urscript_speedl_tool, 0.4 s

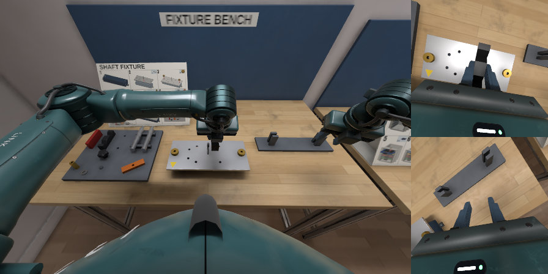R 398 339 321, 17 91 37, 92 -1 -40, 38. L 31 352 346, 0 90 44, 100 1 -1, 23. Base. Head 0 46. Camera 491, 0 72 70, 100 0 0

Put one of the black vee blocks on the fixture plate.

speedl(in_tool([0.000, 0.000, 0.000, 0.00, 0.00, 0.00]), a=5) # right
rq_move(166) # right
speedl(in_tool([-0.059, 0.046, 0.102, 0.00, 0.00, 0.00]), a=5) # left
rq_move(255) # left
set_base([0.000, 0.000, 0.000])
set_head([0.00, 0.00])
